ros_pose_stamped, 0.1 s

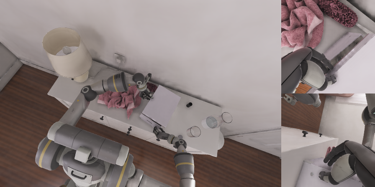R 548 -343 56, 71 41 -58, -51 86 0, 20, tips 13 23 104, 17 55 105, 4 56 105, -11 57 102, -23 58 92. L 706 -208 199, -23 -88 -43, -11 -41 90, 15, tips 13 -27 103, 19 -54 105, 2 -55 105, -9 -35 47, -18 -35 43. Camera 321 -141 1114, 39 1 -92, 32 -94 13
right_pose: {position: {x: 0.5477, y: -0.3428, z: 0.0557}, orientation: {x: -0.234, y: 0.856, z: 0.119, w: 0.445}}
right_gripper: {position: 0.0205}
right_thumb: {thumb_x: 0.0126, thumb_y: 0.0227, thumb_z: 0.1042}
right_index: {index_x: 0.0175, index_y: 0.0554, index_z: 0.1053}
right_middle: {middle_x: 0.0035, middle_y: 0.0563, middle_z: 0.1054}
right_ring: {ring_x: -0.0108, ring_y: 0.0570, ring_z: 0.1025}
right_little: {little_x: -0.0233, little_y: 0.0582, little_z: 0.0918}
left_pose: {position: {x: 0.7062, y: -0.2082, z: 0.1993}, orientation: {x: 0.838, y: -0.106, z: -0.068, w: 0.531}}
left_gripper: {position: 0.0148}
left_thumb: {thumb_x: 0.0127, thumb_y: -0.0268, thumb_z: 0.1035}
left_index: {index_x: 0.0190, index_y: -0.0537, index_z: 0.1052}
left_middle: {middle_x: 0.0022, middle_y: -0.0546, middle_z: 0.1050}
left_ring: {ring_x: -0.0087, ring_y: -0.0352, ring_z: 0.0470}
left_little: {little_x: -0.0183, little_y: -0.0350, little_z: 0.0428}

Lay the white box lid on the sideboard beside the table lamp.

right_pose: {position: {x: 0.5473, y: -0.3429, z: 0.0563}, orientation: {x: -0.234, y: 0.856, z: 0.119, w: 0.445}}
right_gripper: {position: 0.0195}
right_thumb: {thumb_x: 0.0122, thumb_y: 0.0235, thumb_z: 0.1039}
right_index: {index_x: 0.0175, index_y: 0.0562, index_z: 0.1053}
right_middle: {middle_x: 0.0036, middle_y: 0.0553, middle_z: 0.1054}
right_ring: {ring_x: -0.0098, ring_y: 0.0550, ring_z: 0.1015}
left_pose: {position: {x: 0.7060, y: -0.2083, z: 0.2005}, orientation: {x: 0.837, y: -0.106, z: -0.067, w: 0.532}}
left_gripper: {position: 0.0001}
left_thumb: {thumb_x: 0.0165, thumb_y: -0.0560, thumb_z: 0.0896}
left_index: {index_x: 0.0176, index_y: -0.0377, index_z: 0.0988}
left_middle: {middle_x: 0.0039, middle_y: -0.0369, middle_z: 0.0957}
left_ring: {ring_x: -0.0089, ring_y: -0.0354, ring_z: 0.0469}
left_little: {little_x: -0.0180, little_y: -0.0350, little_z: 0.0427}
